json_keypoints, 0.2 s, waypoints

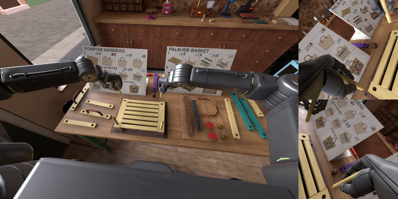R 499 -27 154, 0 0 -100, 88 48 0, 5, tips 13 29 104, 18 49 106, 3 45 105, -10 42 102, -23 43 91. L 498 221 154, 0 0 -100, -88 47 -1, 6, tips 13 -29 105, 18 -50 106, 3 -45 105, -10 -42 103, -23 -43 92. Base. Camera 128 7 568, 59 6 -80, 10 -99 0
{"right": {"points": [499.1, -27.0, 274.0, 487.9, -33.5, 154.1, 509.8, -21.4, 154.0], "thumb": [13.2, 29.3, 104.4], "index": [18.2, 49.1, 105.6], "middle": [3.4, 44.7, 104.7], "ring": [-10.5, 41.9, 101.7], "little": [-23.4, 43.0, 91.4]}, "left": {"points": [497.1, 221.3, 274.2, 486.4, 227.0, 154.1, 509.0, 214.9, 154.2], "thumb": [12.7, -29.2, 104.5], "index": [17.9, -49.7, 105.7], "middle": [3.2, -45.4, 105.5], "ring": [-10.5, -42.0, 102.6], "little": [-23.3, -43.4, 91.6]}, "base": [0.0, 0.0, 0.000]}

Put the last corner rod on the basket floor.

{"right": {"points": [498.8, -26.0, 273.9, 489.9, -31.4, 154.0, 507.4, -21.7, 153.9], "thumb": [14.6, 34.3, 103.2], "index": [17.8, 44.4, 104.2], "middle": [3.4, 44.4, 104.5], "ring": [-10.4, 42.7, 102.1], "little": [-23.3, 43.0, 91.4]}, "left": {"points": [496.8, 222.3, 273.3, 488.6, 226.5, 153.2, 506.3, 217.1, 153.3], "thumb": [13.5, -33.1, 103.5], "index": [17.7, -46.3, 104.7], "middle": [3.2, -44.9, 105.3], "ring": [-10.5, -42.6, 102.5], "little": [-23.2, -43.3, 91.6]}}
